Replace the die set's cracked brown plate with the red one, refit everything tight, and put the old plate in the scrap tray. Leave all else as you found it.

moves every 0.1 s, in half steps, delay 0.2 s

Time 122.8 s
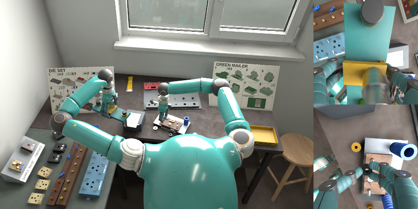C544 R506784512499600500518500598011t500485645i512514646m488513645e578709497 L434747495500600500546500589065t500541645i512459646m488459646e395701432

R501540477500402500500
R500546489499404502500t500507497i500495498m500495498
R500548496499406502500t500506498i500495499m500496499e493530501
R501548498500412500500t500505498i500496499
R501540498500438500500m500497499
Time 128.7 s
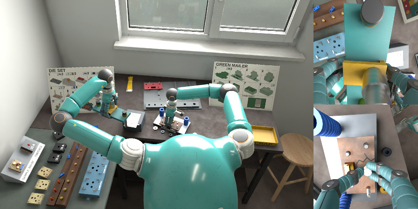C544 R518793514499600500454500411005t500490645i512509646m488513646e589718497 L434747495500600500546500589065t500541645i512459646m488459646e395701432

hold
hold
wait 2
R498490499
R498484499
R500476500m500490496
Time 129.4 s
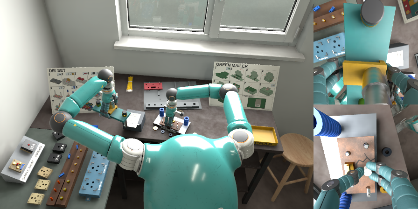C544 R517793514499600500454500411004t500490645i512509646m488513646e589718498 L434747495500600500546500589065t500541645i512459646m488459646e395701432

R501472498500504500500
R499466497500532500500e501476498
R498464495498562499500e496472498
R488470488500580500500e492478499
R478484480500586500500e483486499
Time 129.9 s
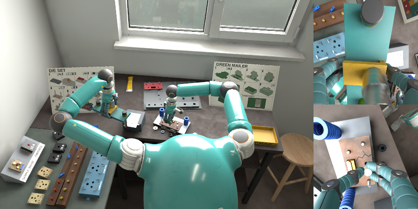C544 R517784514499600500429499429004t500490645i512509646m488513646e589712497 L434747495500600500546500589065t500541645i512459646m488459646e395701432

R471492477500586500500e470490500
R469498476498586499500e468492499
R471508477498588499500
R475516478500588500500
R481526483500586500500
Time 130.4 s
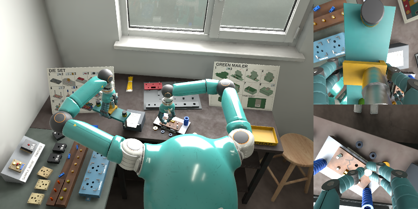C544 R509783508499600499400499493004t500490645i512509646m488513646e582710497 L434747495500600500546500589065t500541645i512459646m488459646e395701432

R488532488500578500500
R494534493500550500500e487512501
R497530497m500489495
R501518498
hold
